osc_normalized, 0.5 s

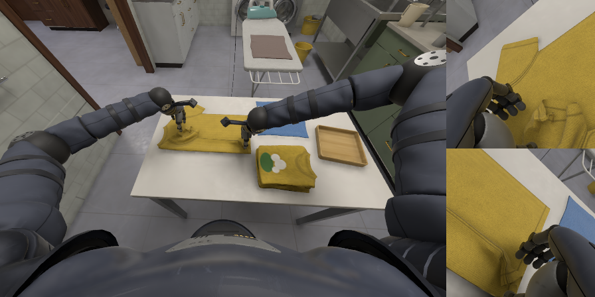R 503 -95 59, -16 0 -99, 99 -3 -16, 46, tips 15 16 124, 21 78 126, 4 78 125, -12 78 122, -28 80 109. L 594 195 61, -15 1 -99, -99 -1 15, 46, tips 15 -16 124, 21 -77 125, 4 -78 125, -13 -78 122, -28 -81 109. Base. Head 0 57. Camera 120 0 593, 54 0 -84, 0 -100 0

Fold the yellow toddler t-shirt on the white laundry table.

[-0.022, 0.014, 0.048, -0.016, -0.423, 0.084, -0.03, -0.001, -0.006, 0.000, 0.000, 0.007, 0.000, 0.000, 0.000, 0.000, 0.000, 0.007, 0.000, 0.000, 0.006, 0.000, -0.029, -0.009, 0.043, -0.023, -0.418, -0.081, -0.03, -0.001, 0.010, 0.000, 0.000, -0.007, 0.000, 0.000, -0.013, 0.000, 0.000, -0.008, 0.000, 0.001, -0.007, 0.005, 0.000, 0.000, 0.000, 0.000, 0.000]
